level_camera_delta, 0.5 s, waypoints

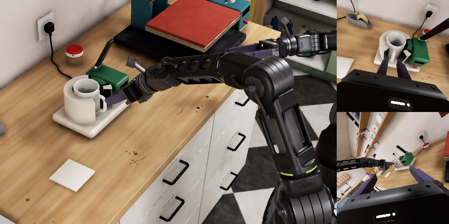R 288 979 1505, -96 7 -28, -22 43 88, 110. L -98 1052 1339, -62 68 38, 52 0 85, 28. Camera 2062, 4 63 77, 100 -6 0

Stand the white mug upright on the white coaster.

R500500500500500500500 L473530518500499500500
